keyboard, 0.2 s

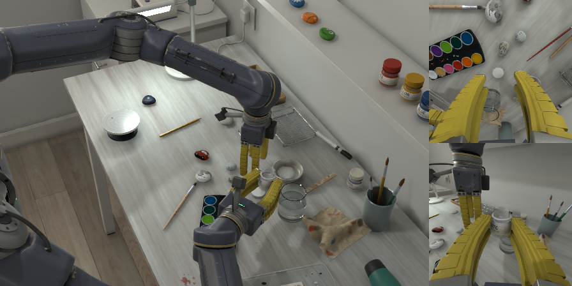R 114 1014 996, 53 8 85, 85 3 -53, 34. L 90 1072 1118, -1 100 0, 32 1 95, 55. Camera 1168, -1 67 75, 100 1 0

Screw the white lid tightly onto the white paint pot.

R> a5 r6 s21 i2 q1 l2 x10 L> d9 f26 s10 x1
